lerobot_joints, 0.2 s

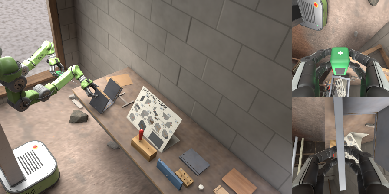R joints -14 -3 67 35 -21 -114 29, 595 -290 980, 24 -82 -52, 96 27 1, 8, tips 18 -12 146, 18 11 146, -18 12 146, -18 -12 146. L joints 17 8 37 64 97 -154 -102, 531 213 895, 0 -49 -87, 95 26 -15, 35, tips 19 24 146, 18 -27 145, -18 -26 145, -18 25 146. Torso joints 720. Base. Camera -189 -1561 2340, 53 51 -67, 74 -66 8
{"right_j1.pos": -14.0, "right_j2.pos": -3.0, "right_j3.pos": 67.2, "right_j4.pos": 35.4, "right_j5.pos": -21.3, "right_j6.pos": -113.5, "right_j7.pos": 29.0, "right_grip.pos": 6, "right_thumb_x.pos": 18.1, "right_thumb_y.pos": -12.2, "right_thumb_z.pos": 145.5, "right_index_x.pos": 18.4, "right_index_y.pos": 11.5, "right_index_z.pos": 146.3, "right_middle_x.pos": -18.4, "right_middle_y.pos": 12.1, "right_middle_z.pos": 146.2, "right_ring_x.pos": -18.4, "right_ring_y.pos": -11.6, "right_ring_z.pos": 145.5, "left_j1.pos": 17.1, "left_j2.pos": 8.3, "left_j3.pos": 37.4, "left_j4.pos": 63.7, "left_j5.pos": 96.8, "left_j6.pos": -154.4, "left_j7.pos": -102.2, "left_grip.pos": 27, "left_thumb_x.pos": 19.1, "left_thumb_y.pos": 23.9, "left_thumb_z.pos": 146.1, "left_index_x.pos": 18.4, "left_index_y.pos": -26.7, "left_index_z.pos": 145.2, "left_middle_x.pos": -18.4, "left_middle_y.pos": -25.7, "left_middle_z.pos": 145.3, "left_ring_x.pos": -18.4, "left_ring_y.pos": 24.9, "left_ring_z.pos": 145.8, "t1.pos": 720.0, "forward.pos": 0.0, "left.pos": 0.0, "turn_left.pos": 0.0}

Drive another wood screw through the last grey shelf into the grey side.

{"right_j1.pos": -9.0, "right_j2.pos": -2.6, "right_j3.pos": 71.2, "right_j4.pos": 36.0, "right_j5.pos": -10.4, "right_j6.pos": -114.5, "right_j7.pos": 23.1, "right_grip.pos": 0, "right_thumb_x.pos": 18.3, "right_thumb_y.pos": 22.2, "right_thumb_z.pos": 122.6, "right_index_x.pos": 18.4, "right_index_y.pos": -35.1, "right_index_z.pos": 108.1, "right_middle_x.pos": -18.4, "right_middle_y.pos": -36.8, "right_middle_z.pos": 105.7, "right_ring_x.pos": -18.4, "right_ring_y.pos": 32.4, "right_ring_z.pos": 112.5, "left_j1.pos": 17.3, "left_j2.pos": 8.2, "left_j3.pos": 37.6, "left_j4.pos": 63.6, "left_j5.pos": 97.2, "left_j6.pos": -154.5, "left_j7.pos": -102.1, "left_grip.pos": 16, "left_thumb_x.pos": 19.6, "left_thumb_y.pos": -13.1, "left_thumb_z.pos": 127.1, "left_index_x.pos": 16.4, "left_index_y.pos": 23.3, "left_index_z.pos": 116.1, "left_middle_x.pos": -20.4, "left_middle_y.pos": 25.3, "left_middle_z.pos": 112.3, "left_ring_x.pos": -20.4, "left_ring_y.pos": -23.9, "left_ring_z.pos": 115.8, "t1.pos": 720.1, "forward.pos": 0.1, "left.pos": -0.1, "turn_left.pos": 0.0}
